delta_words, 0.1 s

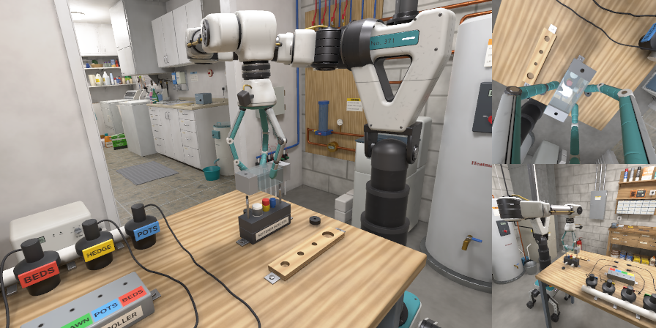R 17 210 605, -2 100 0, -65 -2 76, 51, tips 0 -40 199, 23 16 198, -23 16 198. Base. Camera 365, -2 30 95, 100 7 0

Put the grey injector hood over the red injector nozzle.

R left 1 down 13 away 1 close 15t500511498i497492499m502494499 B500500500
